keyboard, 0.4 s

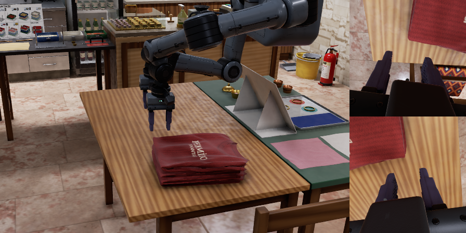R -80 643 1645, -1 100 0, -98 -1 -18, 39. L -40 642 1431, -1 100 0, 98 1 19, 50. Base. Camera 887, 1 39 92, 100 -2 0

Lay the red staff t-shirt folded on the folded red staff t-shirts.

R> d27 r14 w41 k1 j3 z55 L> d51 r14 s31 k1 j2 z44
